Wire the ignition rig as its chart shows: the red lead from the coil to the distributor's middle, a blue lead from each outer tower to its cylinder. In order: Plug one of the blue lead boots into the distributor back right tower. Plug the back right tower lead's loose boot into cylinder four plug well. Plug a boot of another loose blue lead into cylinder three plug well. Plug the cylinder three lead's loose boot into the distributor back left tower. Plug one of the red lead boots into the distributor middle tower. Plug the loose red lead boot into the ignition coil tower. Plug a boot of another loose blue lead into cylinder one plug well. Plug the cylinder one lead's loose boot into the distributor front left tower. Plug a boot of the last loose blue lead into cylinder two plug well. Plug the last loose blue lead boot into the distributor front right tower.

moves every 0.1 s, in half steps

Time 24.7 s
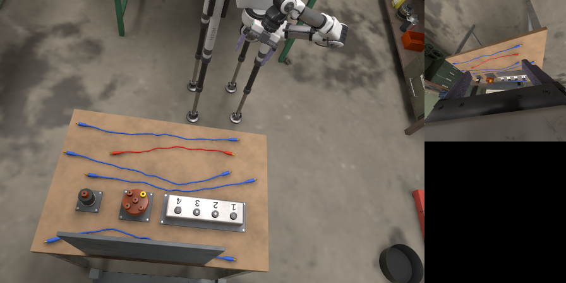C562 R573731461467588467593525473110e669724499

hold
R500496500
R500484500e500484500
R500468500e500466500
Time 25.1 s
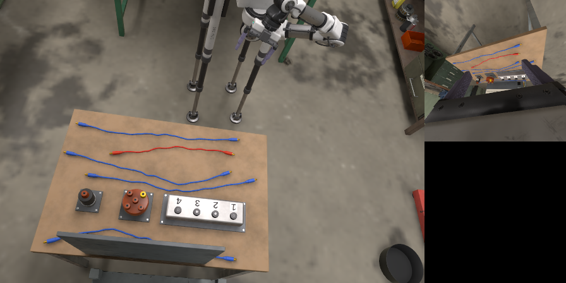C562 R573728461467588467593525473110e669723499

R500454500e500454500
R500446500e497450499
R500450500e497452499
R500456500e500456500
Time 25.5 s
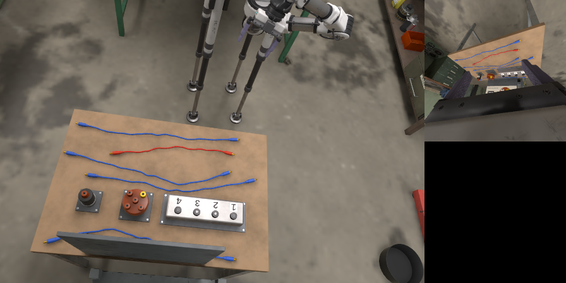C562 R573718461467588467593525473110e669713499

R500458500e500456500
R500456500e500456500
R500458500e500458500
R500468500e503464501
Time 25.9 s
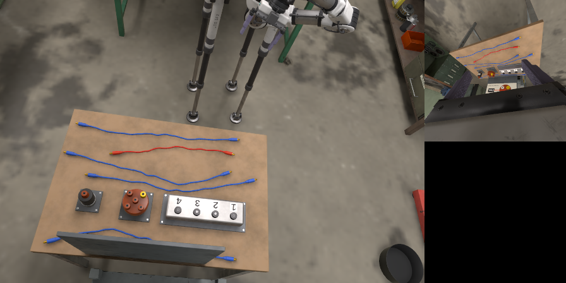C562 R573708461467588467593525473110e669703499

R500484500e503478501
hold
hold
hold
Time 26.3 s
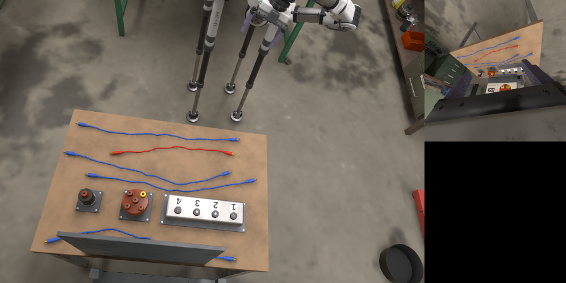C562 R573707461467588467593525473110e669701499

hold
hold
B501498500
B504495499
B508490497
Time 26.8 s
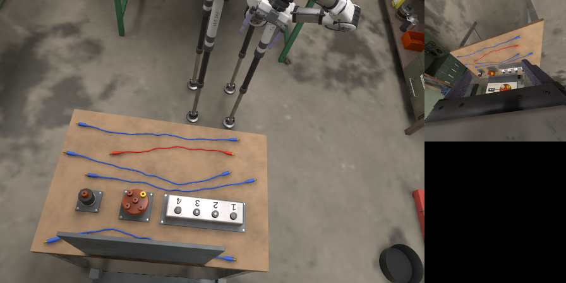C562 R572707460466588467593525473110e668700498

B512485496
B516480496
B519476495
B522472493
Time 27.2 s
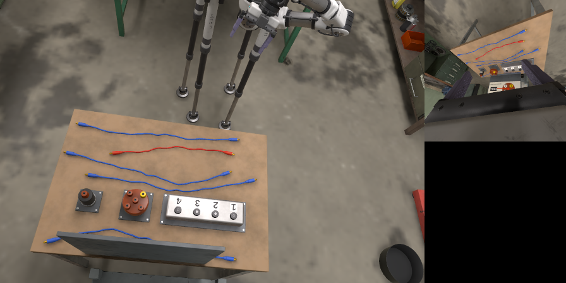C562 R561707453466588467592525471110e659700490

B525468492
B528465492
B530462492
B531460491
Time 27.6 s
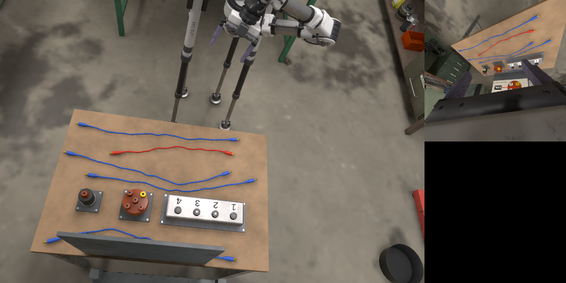C562 R543707440465588468592525469110e643700476

B532458490
B533457490
B534457490
B534457490
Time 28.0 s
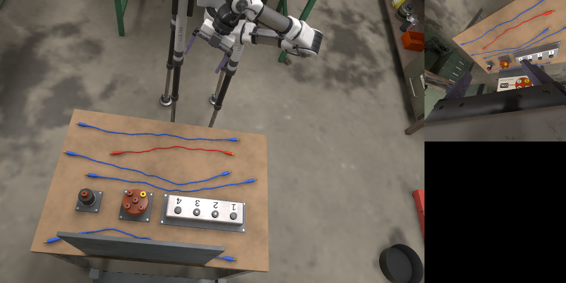C562 R521707426464588469591525466110e621700459

B534457490
B533458491
B532460491
B530462491
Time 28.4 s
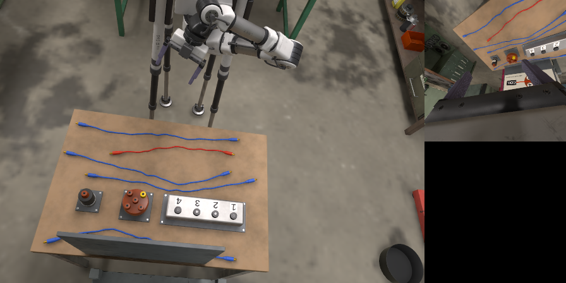C562 R499707412463588470590525464110e600700442

B528464491
B525467492
B523471494
B520475495
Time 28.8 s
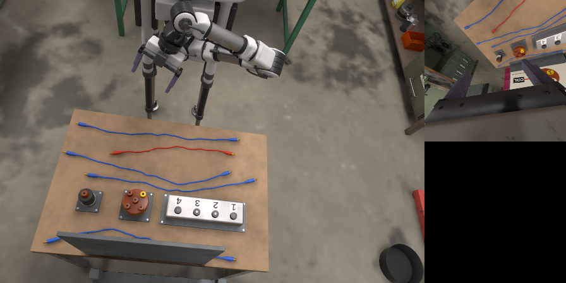C562 R483707404463588471589525462110e583700430

B516479495
B513484496
B509489497
B505493498
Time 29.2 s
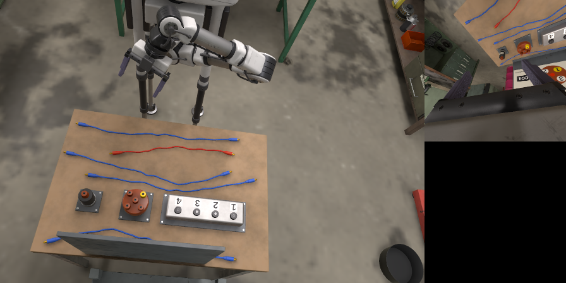C562 R474707398463588472588525461110e574700423

hold
hold
hold
hold
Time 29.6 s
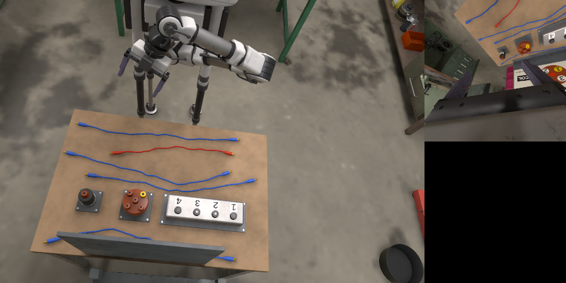C562 R473707398462588472588525461110e573700423

hold
hold
hold
R494510489
R485522476498502501500
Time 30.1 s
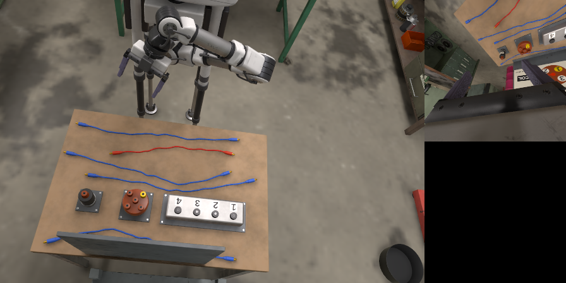C562 R473707398462588472588525461110e573701423

R473538455494508501500
R463554436492510502495
R454568420490512503500
R450574411490514503482
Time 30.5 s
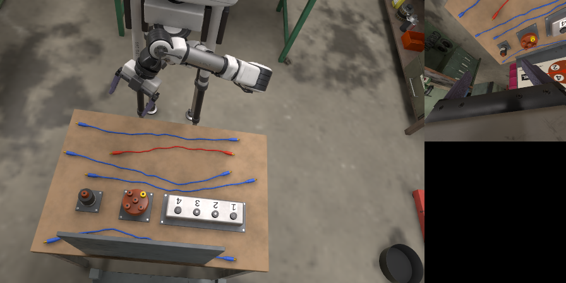C562 R465718385459586470585524453110e570706415

R448574408488514502500
R447574406488514502469e470546445
R447574406488514502500e469550446
R447574406488512502460
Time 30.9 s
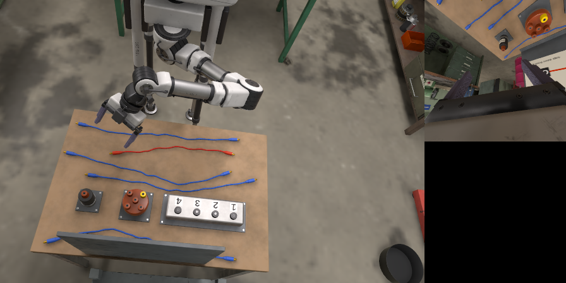C562 R453735365454583468579521442103e564715403

R447574406486512503464
R447574406486512503465
R447574406486512503500
R447574406488514502482
